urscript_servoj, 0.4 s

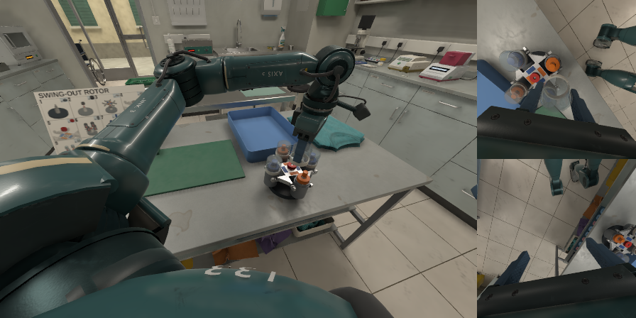R joints 138 46 -107 109 -54 97 -120, 370 -190 332, 0 0 -100, 0 100 0, 110. L joints 103 28 -90 90 -79 96 -29, 480 102 214, 0 1 -100, -100 2 0, 52. Torso joints 311. Base. Head 35 41. Camera 98 48 487, 62 43 -66, 57 -82 0
servoj([2.4042, 0.8022, -1.8751, 1.8998, -0.9395, 1.6958, -2.0939]) # right
rq_move(0) # right
servoj([1.7905, 0.4887, -1.5698, 1.5726, -1.3760, 1.6794, -0.5004]) # left
rq_move(135) # left
set_torso([0.311])
set_base([0.000, 0.000, 0.0000])
set_head([0.6103, 0.7144])

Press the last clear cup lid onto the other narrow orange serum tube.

servoj([2.4042, 0.8040, -1.8750, 1.9001, -0.9393, 1.6955, -2.0947]) # right
servoj([1.7411, 0.3953, -1.5922, 1.4909, -1.4216, 1.6277, -0.4974]) # left
rq_move(158) # left
set_base([0.000, 0.000, -0.0001])
set_head([0.6091, 0.7140])
